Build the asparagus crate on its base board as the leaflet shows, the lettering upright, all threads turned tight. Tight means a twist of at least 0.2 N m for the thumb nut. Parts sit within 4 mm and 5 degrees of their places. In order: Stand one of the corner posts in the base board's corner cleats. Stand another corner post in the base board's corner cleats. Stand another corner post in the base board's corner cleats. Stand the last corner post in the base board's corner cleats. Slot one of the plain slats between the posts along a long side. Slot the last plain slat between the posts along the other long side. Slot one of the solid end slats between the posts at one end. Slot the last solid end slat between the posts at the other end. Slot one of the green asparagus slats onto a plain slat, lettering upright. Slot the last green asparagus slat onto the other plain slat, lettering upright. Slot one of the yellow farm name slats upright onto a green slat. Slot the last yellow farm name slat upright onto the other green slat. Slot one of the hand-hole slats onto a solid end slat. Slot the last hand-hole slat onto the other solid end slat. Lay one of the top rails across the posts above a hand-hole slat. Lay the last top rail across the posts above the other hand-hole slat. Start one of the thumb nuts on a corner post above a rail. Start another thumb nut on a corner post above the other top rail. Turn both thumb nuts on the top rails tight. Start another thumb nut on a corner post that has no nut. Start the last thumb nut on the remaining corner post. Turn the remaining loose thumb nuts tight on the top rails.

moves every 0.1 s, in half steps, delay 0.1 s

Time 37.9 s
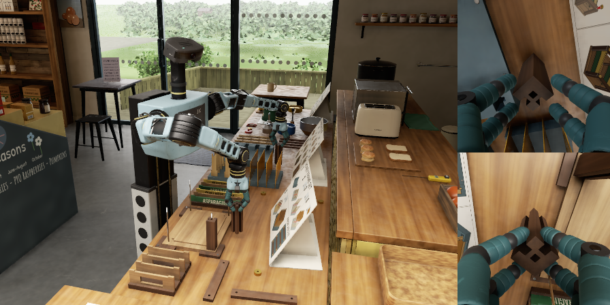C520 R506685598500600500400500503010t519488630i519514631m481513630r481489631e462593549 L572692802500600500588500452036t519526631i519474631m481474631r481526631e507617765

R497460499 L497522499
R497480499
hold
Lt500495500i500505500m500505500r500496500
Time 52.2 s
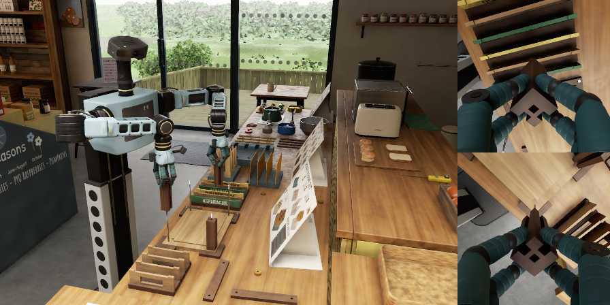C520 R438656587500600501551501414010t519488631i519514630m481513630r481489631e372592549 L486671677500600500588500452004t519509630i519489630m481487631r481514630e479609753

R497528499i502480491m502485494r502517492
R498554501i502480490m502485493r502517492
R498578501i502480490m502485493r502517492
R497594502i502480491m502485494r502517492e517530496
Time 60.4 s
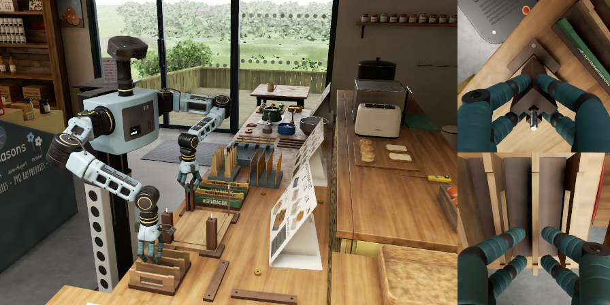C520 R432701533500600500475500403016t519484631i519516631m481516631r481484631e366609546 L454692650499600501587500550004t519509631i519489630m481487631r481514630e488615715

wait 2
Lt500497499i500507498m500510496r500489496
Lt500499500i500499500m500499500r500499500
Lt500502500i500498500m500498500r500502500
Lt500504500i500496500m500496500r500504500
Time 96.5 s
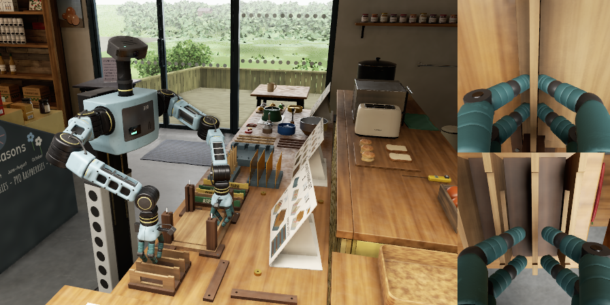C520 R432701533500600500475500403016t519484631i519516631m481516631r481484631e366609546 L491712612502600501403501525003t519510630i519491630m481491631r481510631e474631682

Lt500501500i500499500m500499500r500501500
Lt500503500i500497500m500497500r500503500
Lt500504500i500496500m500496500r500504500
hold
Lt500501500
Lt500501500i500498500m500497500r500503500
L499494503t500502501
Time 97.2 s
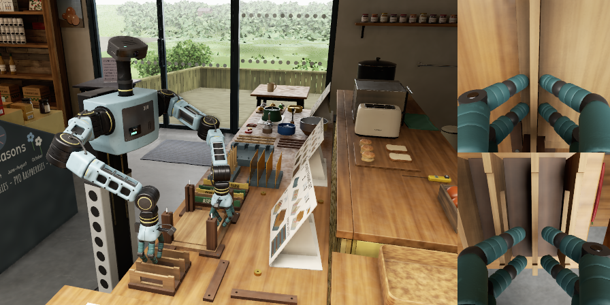C520 R432701533500600500475500403016t519484631i519516631m481516631r481484631e366609546 L491712611501600501403501525011t519514630i519486630m481486631r481514631e474631682

L499480503i500498501
L498460504
L497428507
L498402511500496500500t500501500
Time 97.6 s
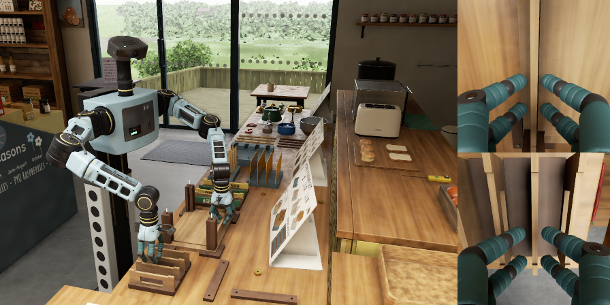C520 R432701533500600500475500403016t519484631i519516631m481516631r481484631e366609546 L491708611502600501403501525015t519515631i519484631m481484631r481516631e474630683

L496380519500488500500
L495372535500478500500
L490378557500462500500
L484390581500446500500
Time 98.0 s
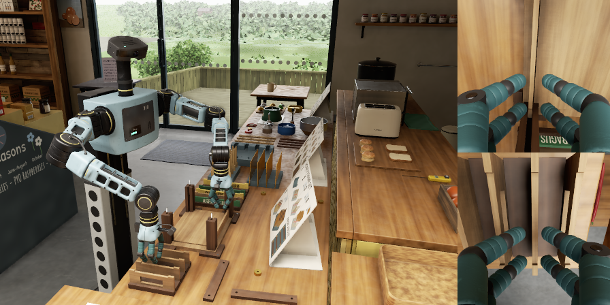C520 R432701533500600500475500403016t519484631i519516631m481516631r481484631e366609546 L490690615502600500402502518016t519516631i519484631m481484631r481516631e480622689

L481416604499430503500
L479442623499418503500
L477472634499410503500
L476494639501406502500
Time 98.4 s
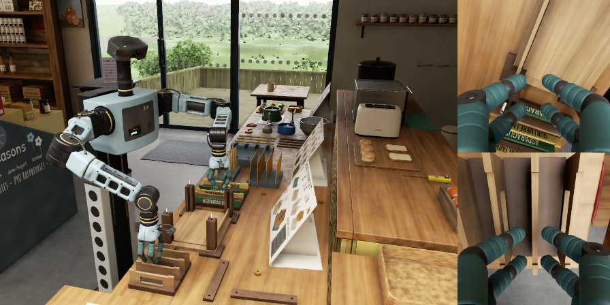C520 R432701533500600500475500403016t519484631i519516631m481516631r481484631e366609546 L488677631502600499402502480016t519516631i519484631m481484631r481516631e487615705

L474510641501404504500
L473522639501404504500
L474536636501406504500
L476550632502410503500
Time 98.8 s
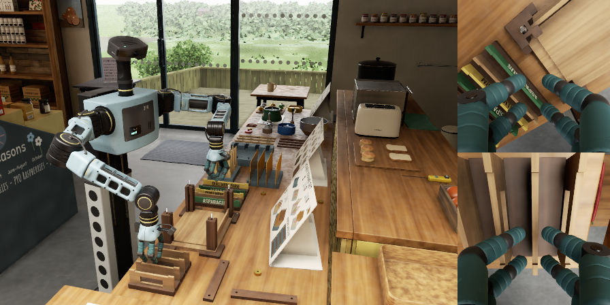C520 R432701533500600500475500403016t519484631i519516631m481516631r481484631e366609546 L484678653502600499426500433016t519516631i519484631m481484631r481516631e487615727

L478570621502420503500
L480588606501430502500
L483604579501446502500
L488606557501462502500
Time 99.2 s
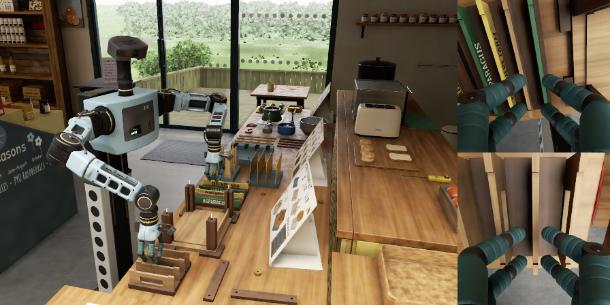C520 R432701533500600500475500403016t519484631i519516631m481516631r481484631e366609546 L481690672501600499462500408016t519516631i519484631m481484631r481516631e481619745

L491592533501478502500e491524508
L495570518e498518497
L497542507
L498520504499498498500
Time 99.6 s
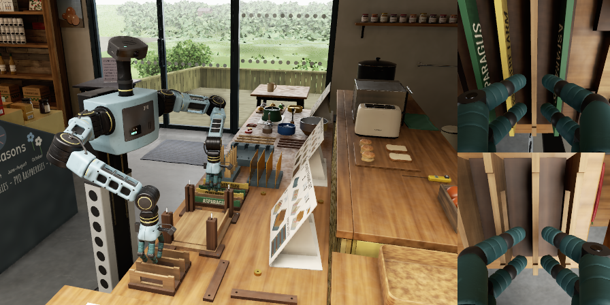C520 R432701533500600500475500403016t519484631i519516631m481516631r481484631e366609546 L480704677500600500474500403016t519516631i519484631m481484631r481516631e479623749

hold
hold
hold
hold
hold
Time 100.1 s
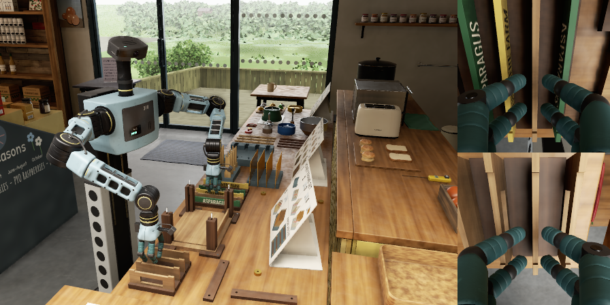C520 R432701533500600500475500403016t519484631i519516631m481516631r481484631e366609546 L480706677500600500475500403016t519516631i519484631m481484631r481516631e479624749

hold
L499500498
hold
hold
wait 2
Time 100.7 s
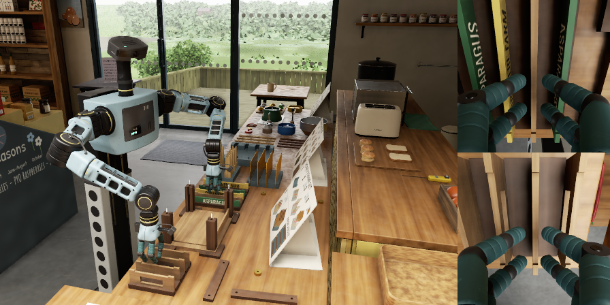C520 R432701533500600500475500403016t519484631i519516631m481516631r481484631e366609546 L480706677500600500475500403016t519516631i519484631m481484631r481516631e479624749

L497508502
L495518503
L494528502
L497534502
L498534501
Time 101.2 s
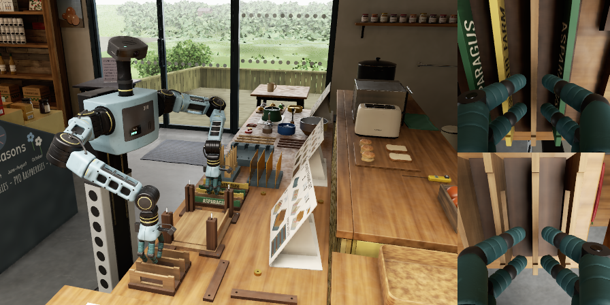C520 R432701533500600500475500403016t519484631i519516631m481516631r481484631e366609546 L479709677500600500475500403016t519516631i519484631m481484631r481516631e479625748

L498528501
L498518501
L498510504500500500500
hold
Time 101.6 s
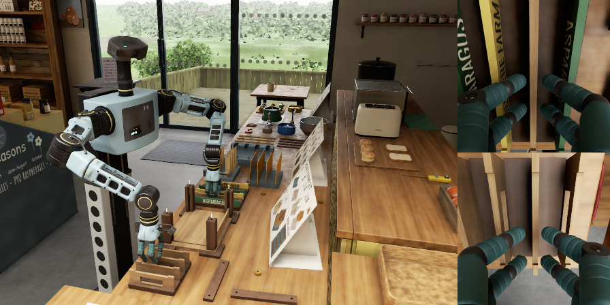C520 R432701533500600500475500403016t519484631i519516631m481516631r481484631e366609546 L479714677500600500475500403016t519516631i519484631m481484631r481516631e479627747

L498500501t500495500i500506500m500506500r500495500
hold
Lt500495500r500495500
Lt500495500i500506500m500506500r500495500
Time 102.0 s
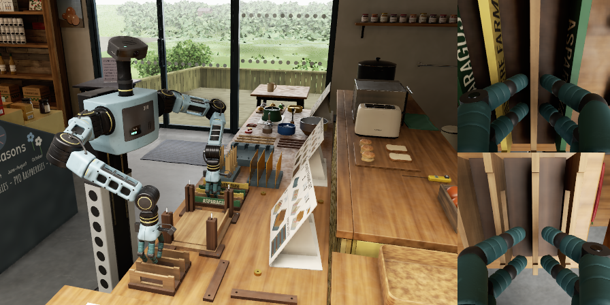C520 R432701533500600500475500403016t519484631i519516631m481516631r481484631e366609546 L479714677500600500475500403009t519513631i519488631m481488631r481513631e479627747

Lt500495500i500506500m500503500r500495500
Lt500496498i500508496m500508496r500493497
Lt500487493i500521488m500521488r500480489
Lt500480487i500532478m500532478r500469479
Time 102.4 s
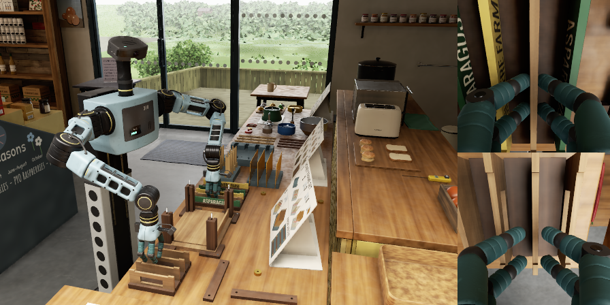C520 R432701533500600500475500403016t519484631i519516631m481516631r481484631e366609546 L479714677500600500475500403004t519510632i519490632m481490632r481511632e479627747

Lt500478487i500533477m500533477r500467477
Lr500468478
hold
hold
L498482501
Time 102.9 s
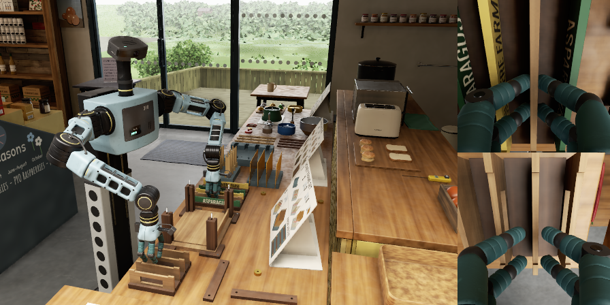C520 R432701533500600500475500403016t519484631i519516631m481516631r481484631e366609546 L479714677500600500475500403001t519509630i519491631m481492631r481509631e479627747

L498460501
R498498501 L498428501
L497400499
L498380497500496500500
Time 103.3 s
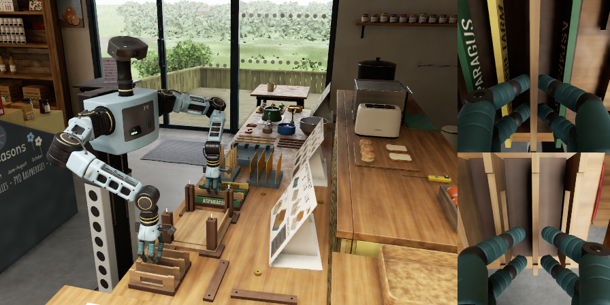C520 R432701533500600500475500403016t519484631i519516631m481516631r481484631e366609546 L479707677500600500475500403001t519509630i519491631m481492631r481509631e479625748

L494368492501494502500
L490364485501488502500e508456497
L482366474503482501500e517458482
L470384453503464501500e528464449
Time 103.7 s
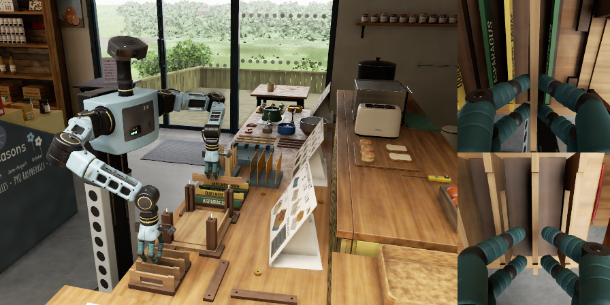C520 R432700533500600500475500403016t519484631i519516631m481516631r481484631e366609546 L478686675500600499479499402001t519509630i519491631m481491631r481509630e479618751

L458408427503448501500
L446434406503432501500
L438454390502422499500
L433466383502416499500
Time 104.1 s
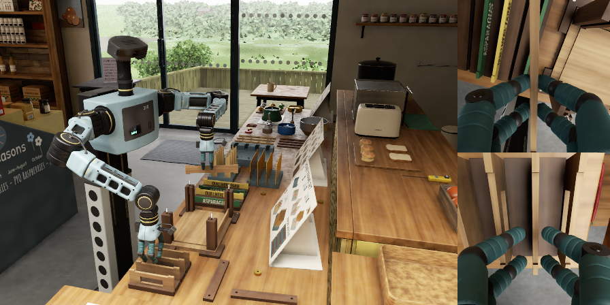C520 R432701533500600500475500403016t519484631i519516631m481516631r481484631e366609546 L472671663500600501509501400001t519509630i519491631m481491631r481509630e484614741

L431472380501414497500
L431474380499414498500
L431474380499412498500e493490355
L432474382499412498500
